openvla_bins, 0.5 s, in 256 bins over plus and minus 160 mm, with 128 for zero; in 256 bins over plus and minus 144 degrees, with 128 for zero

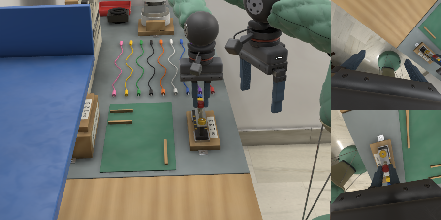R 95 -22 1487, 2 88 47, -100 3 -1, 18. L 202 -31 1172, 3 88 47, -41 -42 81, 110. Camera 790, -2 -88 -47

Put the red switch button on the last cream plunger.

129 136 133 128 128 128 26 128 128 128 128 128 128 255
